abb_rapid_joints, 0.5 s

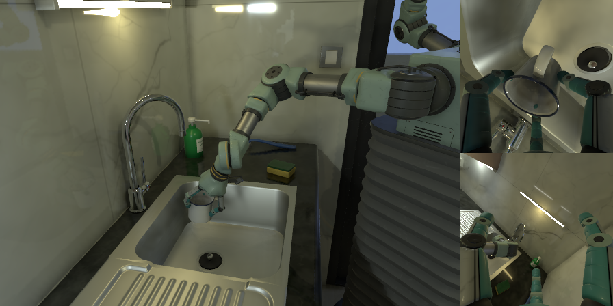R joints 104 16 -27 119 -125 88 -74, 330 61 1542, 31 95 -7, 95 -31 4, 142, tips 0 -82 147, 71 41 147, -71 41 147. L joints 90 10 128 99 115 68 52, 458 567 847, 46 20 -86, -79 -35 -50, 78, tips 0 46 146, 42 -24 146, -40 -23 146. Torso joints 418. Camera -372 955 1434, 78 -47 -41, -52 -85 -2
T_ROB_R: MoveAbsJ [104.2,16.2,-26.6,119.1,-125.3,88.3,-74.1], vmax, fine, tool0;
T_ROB_R: g_MoveTo 142.1;
T_ROB_R: Set_thumb [0.0,-81.8,146.7];
T_ROB_R: Set_index [70.7,40.8,146.7];
T_ROB_R: Set_middle [-70.7,40.8,146.7];
T_ROB_L: MoveAbsJ [90.1,10.1,127.9,99.0,115.3,67.5,52.4], vmax, fine, tool0;
T_ROB_L: g_MoveTo 78.1;
T_ROB_L: Set_thumb [0.0,46.1,146.3];
T_ROB_L: Set_index [42.1,-24.2,146.4];
T_ROB_L: Set_middle [-40.4,-23.0,146.4];
Set_torso [418.0];

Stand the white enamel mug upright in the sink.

T_ROB_R: MoveAbsJ [104.3,16.2,-26.5,118.9,-125.2,88.3,-74.1], vmax, fine, tool0;
T_ROB_L: MoveAbsJ [81.7,9.6,128.3,93.6,121.0,67.7,55.3], vmax, fine, tool0;
T_ROB_L: g_MoveTo 63.4;
T_ROB_L: Set_thumb [0.0,30.5,143.1];
T_ROB_L: Set_index [14.3,-13.2,140.3];
T_ROB_L: Set_middle [-10.5,-11.9,138.4];
